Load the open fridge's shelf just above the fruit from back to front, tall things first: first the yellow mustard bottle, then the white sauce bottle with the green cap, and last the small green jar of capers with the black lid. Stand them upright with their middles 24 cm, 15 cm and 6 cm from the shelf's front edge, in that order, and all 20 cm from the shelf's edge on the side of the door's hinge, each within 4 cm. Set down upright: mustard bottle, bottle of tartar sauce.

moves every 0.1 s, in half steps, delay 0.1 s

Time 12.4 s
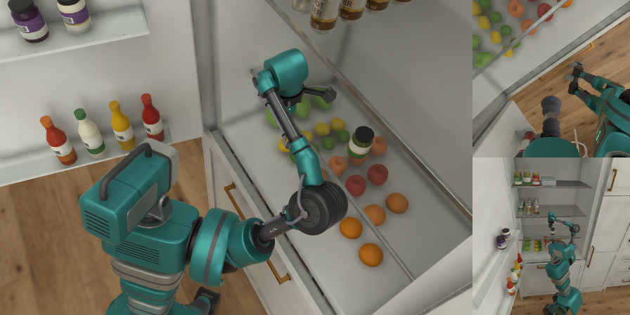C555 R531688405511599502510501400040e539674340

hold
R502500502500498498500
R503502505501494496500
R504504509502490490500
R509504516503484484500
R510506520504478478500
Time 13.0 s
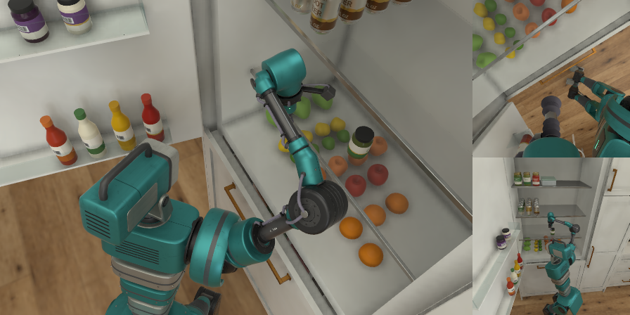C555 R532689407518598504518501402040e539674341

R512508523507474477500
R514508523509472477500
R514508523509472475500
R512508523511474476500
R512508521512474478500
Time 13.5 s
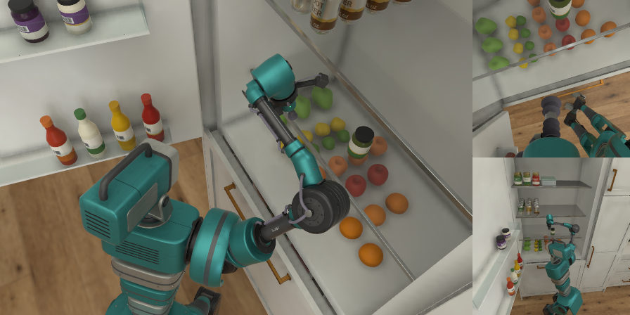C555 R535691414536591519542502409040e541676341

R512508521514474478500
R512508521514474478500
R512508521514472478500
R510508520516472481500
R510508520518474481500
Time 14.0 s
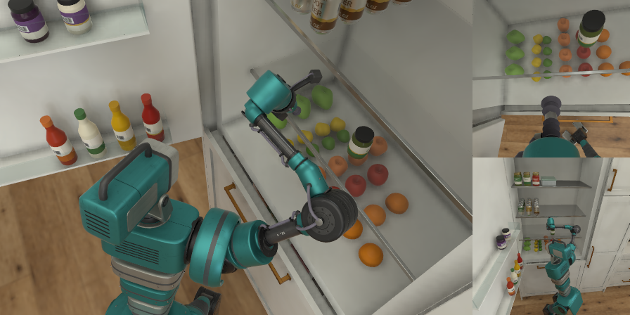C555 R538693420546578542565503424040e547682338

R510508520520474482500
R510508520520472483500
R509510518519472485500
R509510518521474486500
R507508516523474486500
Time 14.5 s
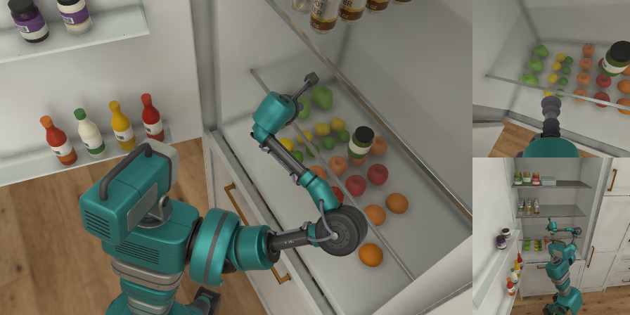C555 R541696425543561567582504444040e555693335

R507510516523474488500
R505510515523474488500
R505510515522474490500
R504510513524472491500
R502510511526472493500
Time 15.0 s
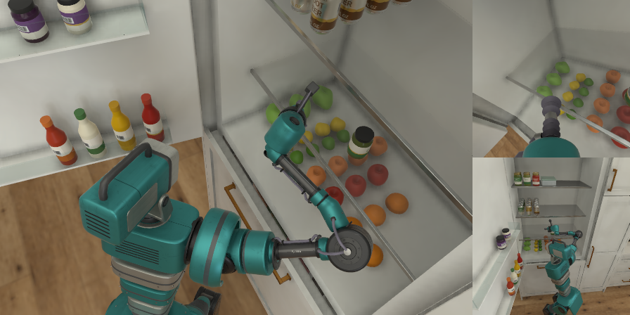C555 R542698429528539587594504467040e562709330

R500512510524474494500
R496512509524474494500
R495512507525472495500
R493512505525472497500
R489514504525472499500
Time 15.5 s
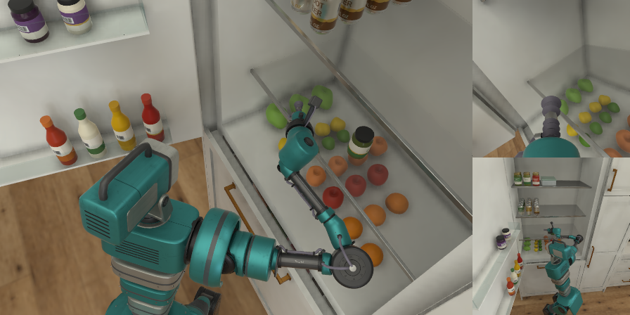C555 R541701431505516599600504494040e565725326

R483516503524472501500
R480516500524472503500
R476518497524470503500
R472518497524470503500
R466516495520472504500
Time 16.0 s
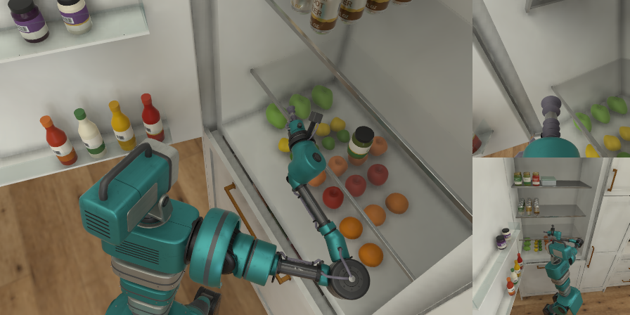C555 R535706431478493597597504522040e564737323

R462518495517472505500
R456520493515472505500
R442524495513470505500
R425526496513466505500
R410526501512464502500
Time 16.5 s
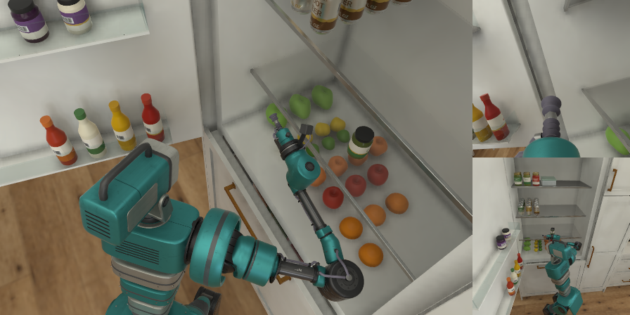C555 R521712429453478586587504549040e563751328

R399526505506464501500
R396522512500468498500
R395520516497472495500
R394516520493474493500
R394514520492478488500
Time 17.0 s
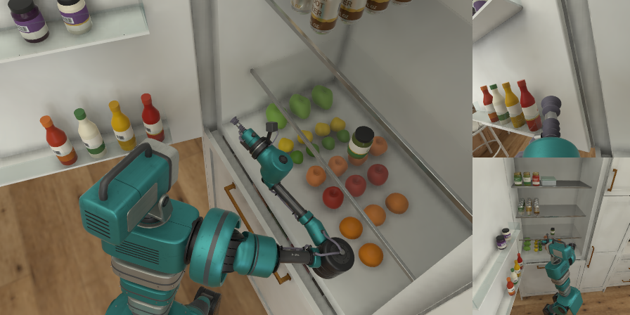C555 R491717433430478568569502572040e563755349

R397514518489484486500
R397512516485486483500
R394508512484490478500
R394508510482494476500
R393508505480496476500
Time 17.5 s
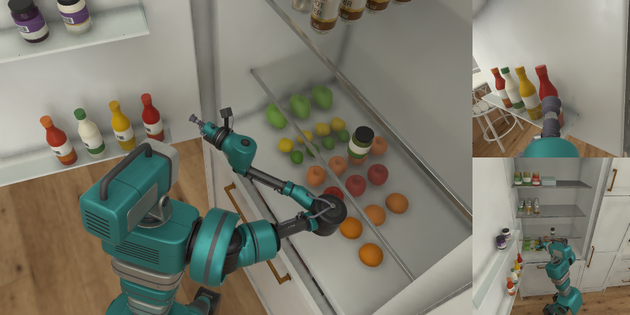C555 R462720436420499559559500580040e558740375

R394506501479498473500
R394504500479502471500
R396504498479504471500
R405504496479504473500
R418504494482504476500
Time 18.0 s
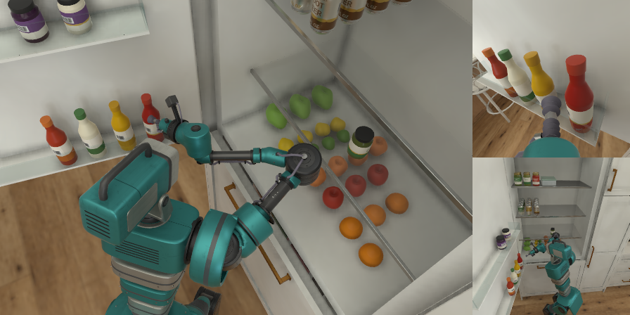C555 R433721435423530556559500581040e539713397

R444502497487502483500e439430519
R468500498492502490500e460456506
R486500497e481480502
hold
hold
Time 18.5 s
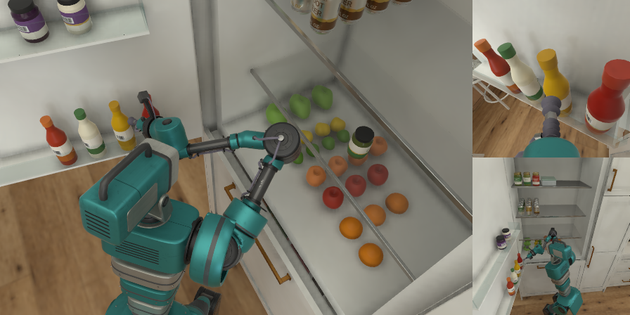C555 R424722435427541555560500580040e529702400

R500500502
R495508505
R490518510500498500460
R480532520
R470542527
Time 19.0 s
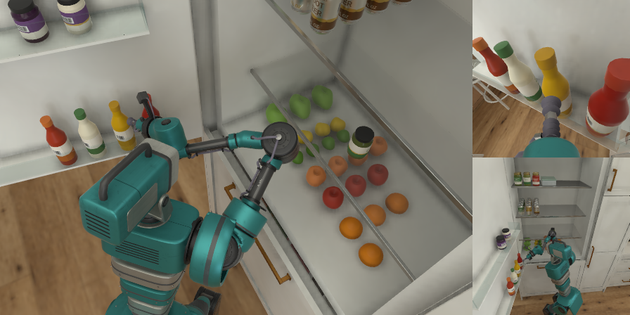C555 R421726437427541554560500580000e526706403

R470536527
R475524522
R483514513
R490508508
R495504507
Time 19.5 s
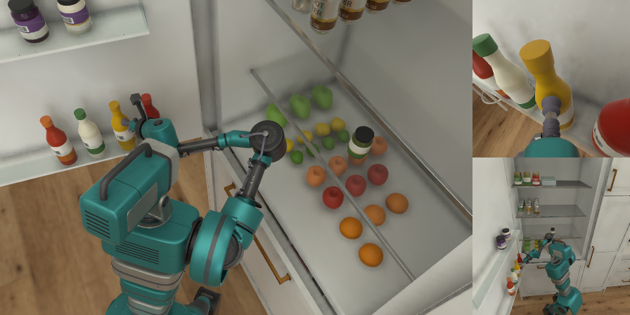C555 R415732442427541555560500580000e520712408

R495502503
hold
R498502502
hold
hold
R498492502502500500500
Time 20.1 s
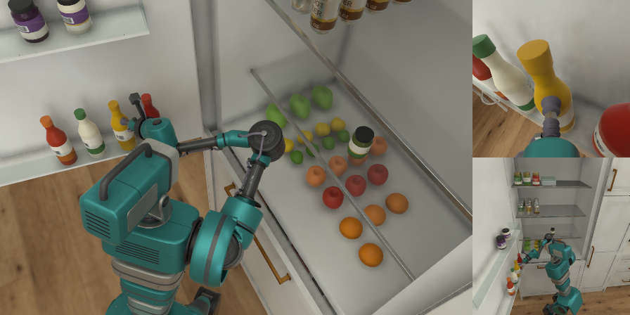C555 R415732443427541555560500580000e520712408

R497478504502500502500
R499454504503500505500
R500434502507500507500
R503420494507500507500
R507412483505500505500
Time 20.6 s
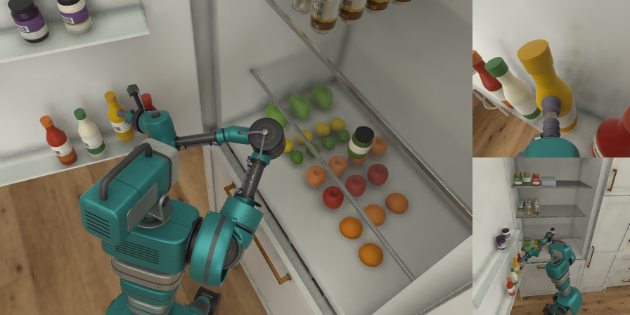C555 R414719443425536556560500580000e520704405

R517414467504502503500
R527424454502502502500
R546436452502504502500
R561448457502506502500
R580460467502510502500
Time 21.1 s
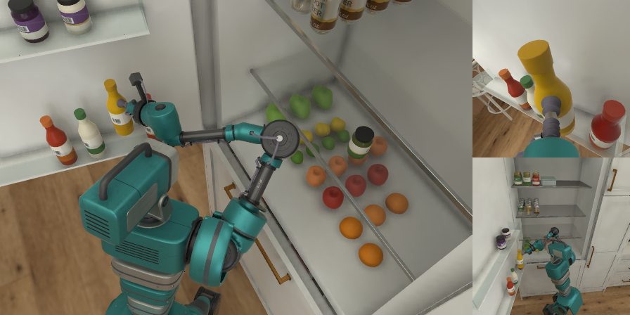C555 R425700432426533559562500578000e529690391

R596470478500514500500
R604478492500516500500e572508424
R607484503500518500500e568532442
R607490515500518500500
R607496525500520500500
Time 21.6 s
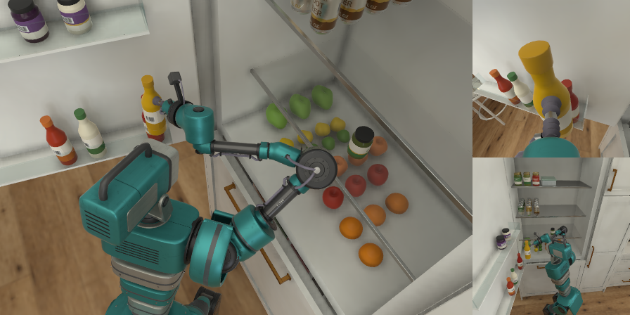C555 R453694430436533569573500568000e548694372

R606502531500522500500
R604504533500522500500
R605506537500524500500
R603504537502524500500
R601506536502524500500
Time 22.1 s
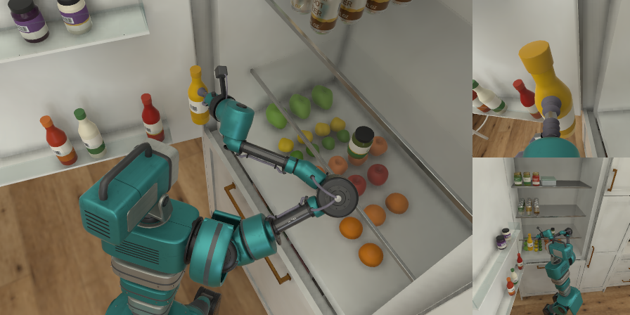C555 R482695440452532581586500551000e558703360

R601508536500524500500e516522469
R601508538500524500500e513520474
R601508538500524500500e510518482
R602508539500526500500
R603506537502526500500
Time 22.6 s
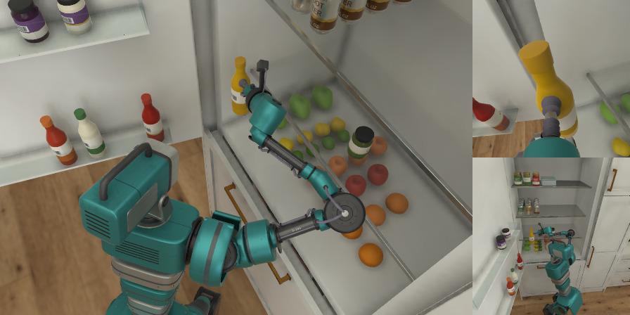C555 R510698451472533590595500530000e562709354

R601506536502526500500
R601506538500526500500
R601504538500526500500
R601502538500528500500
R601500538500528500500e498498512
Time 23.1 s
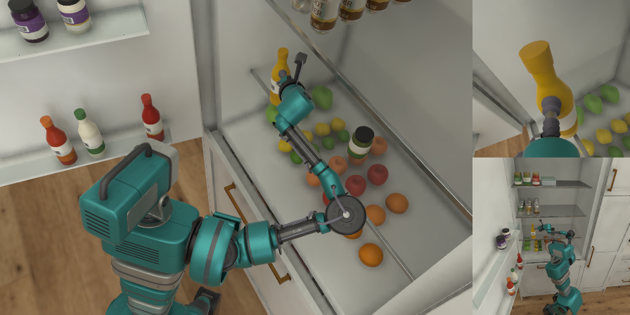C555 R539700461495533594600501506000e563712355

R600500540502526498500e494494519
R598498540502526498500
R599500538500528500500
R599498538502528500500
R598500540502526500500
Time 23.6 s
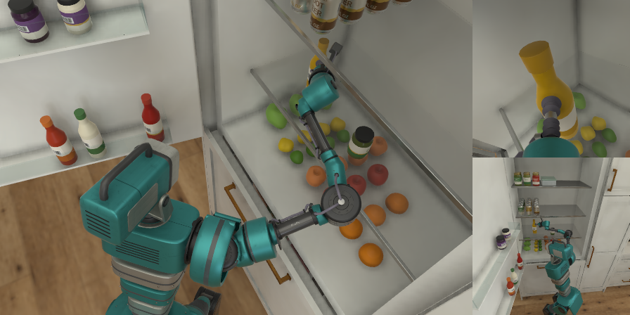C555 R567701473519533593598501480000e561712362

R598502542500526498500
R594504539500526498500
R579506534502522500500
R560510526502518500500
R537512518500512498500
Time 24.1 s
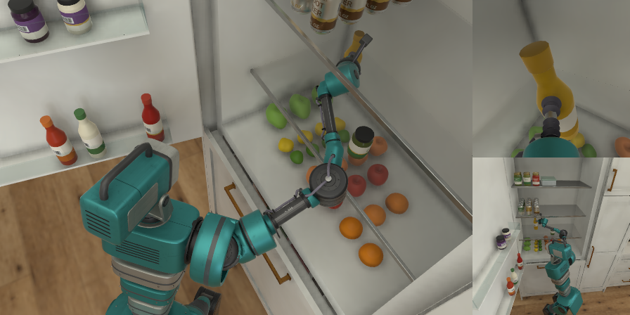C555 R591703482538533586591501459000e555712376

R518510510500506498500
R505506505
R500500502
hold
hold
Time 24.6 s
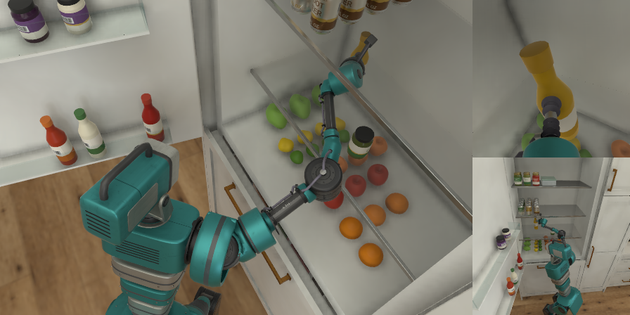C555 R593705484541533585590500457000e554712379

hold
hold
R498496500
hold
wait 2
R498502500
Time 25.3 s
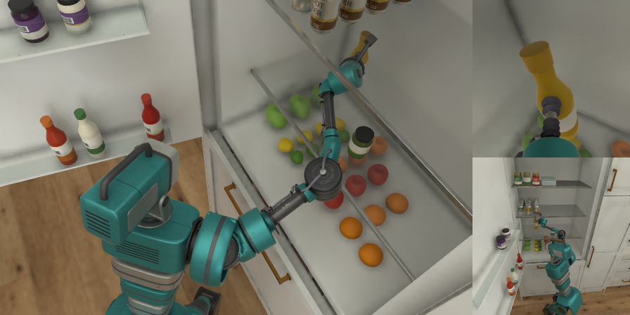C555 R593705484541533585590500457000e554712379

R498506500e501496494
R500508500
R500508498
R500510498
R500510500
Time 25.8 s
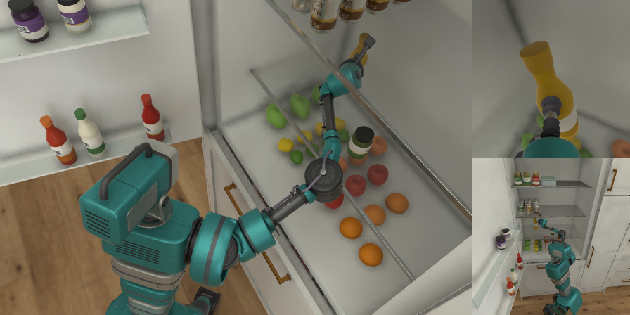C555 R593707484541533585590500457000e554712378

R500510500
R500498500
R502498502
hold
hold
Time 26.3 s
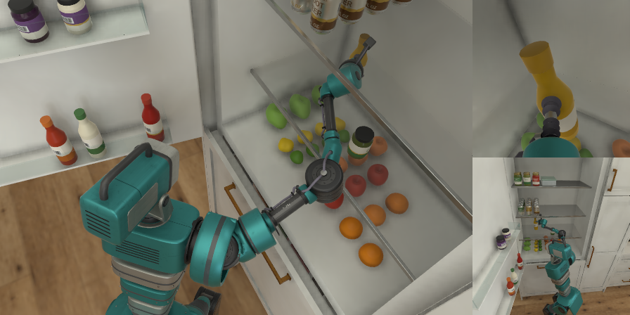C555 R593707484541533585590500457000e554712378

hold
hold
R500500500500500500530
hold
hold
hold
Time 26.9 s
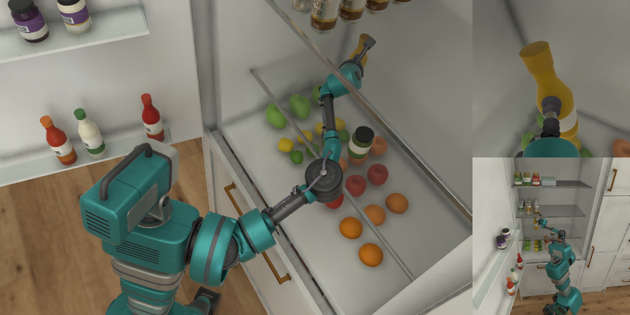C555 R593707484541533585590500457040e554712378

hold
hold
R500500500
R497498495
R493494486
R483490472
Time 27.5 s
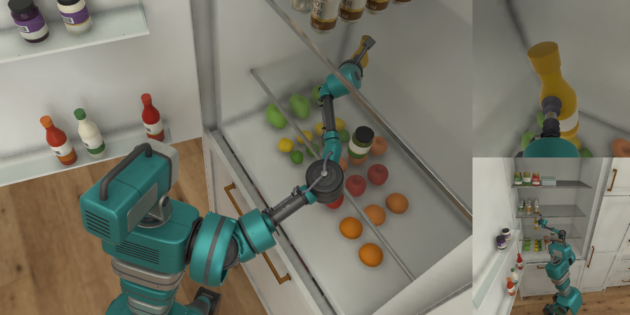C555 R592706482541533585590500457040e555712376

R467488463500498500500
R443490460500492500500
R421496464500488502500
R406504471498486502500
R398506478498484500500
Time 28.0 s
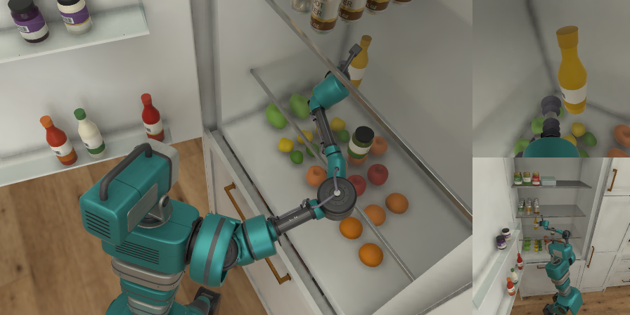C555 R575705472534533588593500464040e561714364

R396508481498482500500e507500477
R393512483498482502500e503496486
R393512485498482502500e501498494
R395512485498482502500e497496504
R395512485498482502500e497494506
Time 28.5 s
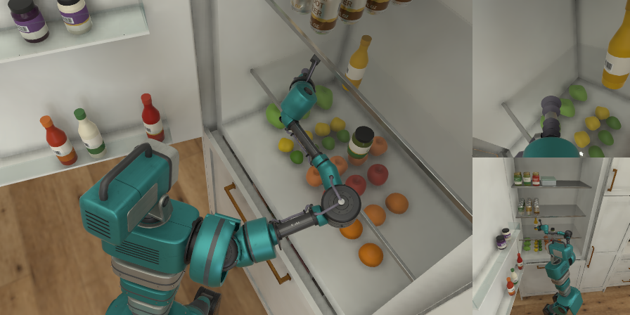C555 R546707467519534592598500479040e562713361

R395512485498482502500e494490511
R395512485498484500500
R395512485498484500500
R395512485498482502500
R397510484500482502500
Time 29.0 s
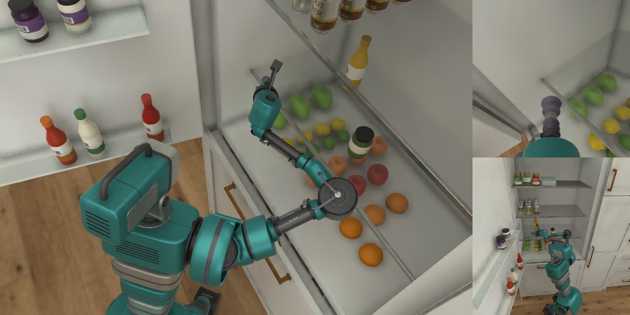C555 R516711463504536593600500495040e559711366

R395510483500482500500
R395512483498482500500
R396512481498482500500e474478538
R396512480498482500500
R396510478498482500500
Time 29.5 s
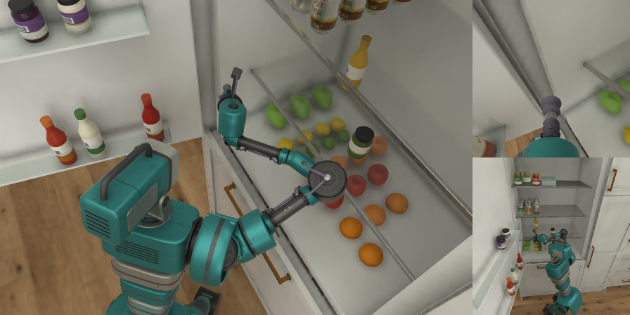C555 R487714457489537592599500512040e553706376

R396510478498484500500
R397510476498484500500
R397508474500482500500
R398508470500482500500
R400510468498484500500e442478544
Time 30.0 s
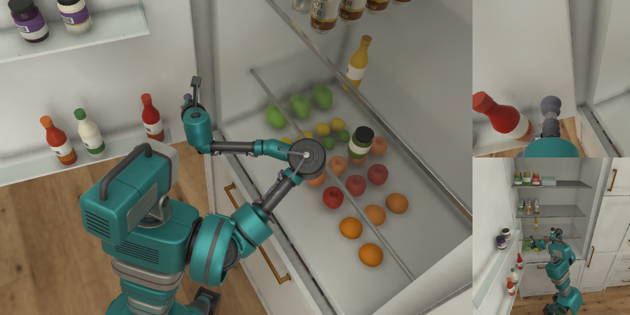C555 R459716450474538589596500528040e540702390

R400508468498484500500e437476541
R399508466498484500500e433482542
R399508466498484500500e429484539
R401508464500484500500e426482532
R401506462500484500500
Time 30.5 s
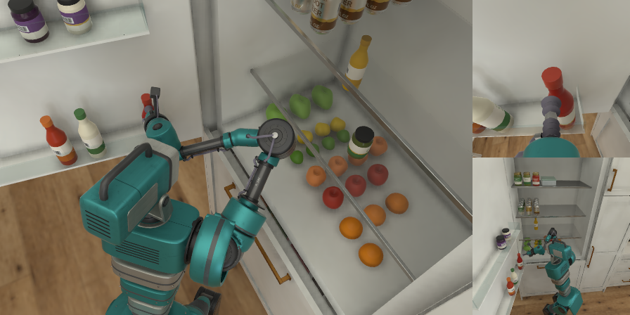C555 R431719440462539584591500542040e520696401

R401506462498484500500
R401508462498484500500
R403508463498484500500
R413506467500486500500
R425504469500488500500
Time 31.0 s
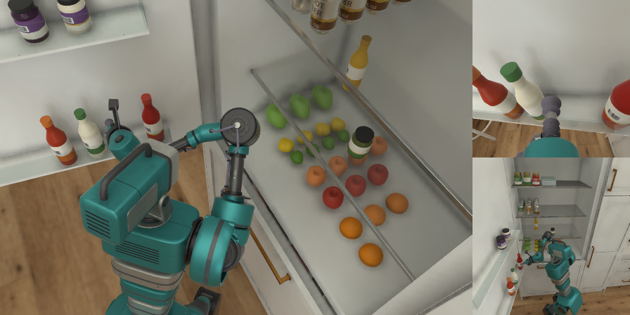C555 R404720430451540577584500554040e498694406

R447504477500490500500
R470502488
R489500496500498502500
hold
hold
